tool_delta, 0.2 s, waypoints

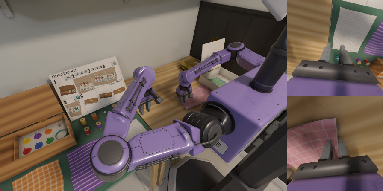R 258 704 716, 6 100 3, -92 6 -38, 22. L -4 537 483, 0 100 0, -84 0 -54, 29. Base. Camera 717, -1 67 74, 100 2 0

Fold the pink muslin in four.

R500494502502501500494 L500499500500500500500 B500500500
